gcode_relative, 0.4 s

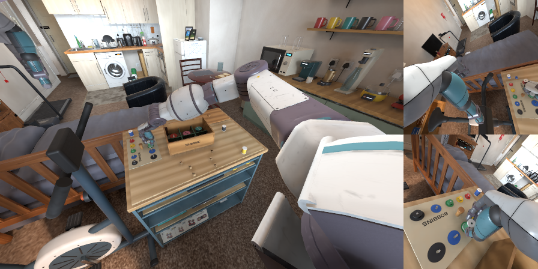R 831 -285 52, 1 0 -100, 99 14 1, 18, tips 22 38 153, 34 76 154, 9 77 154. L 832 -41 491, 0 0 -100, -100 0 0, 119, tips 22 14 152, 30 -130 154, 6 -130 154. Camera 179 -62 622, 52 -56 -64, -73 -68 0

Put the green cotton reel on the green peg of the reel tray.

T1 G91 G1 X0.0 Y0.0 Z0.0 A0.0 B0.0 C0.0 S20.6
T1 M100 (thumb) -0.9 -9.9 2.0
T1 M100 (index) 0.8 4.9 1.0
T1 M100 (middle) 0.1 6.0 1.9
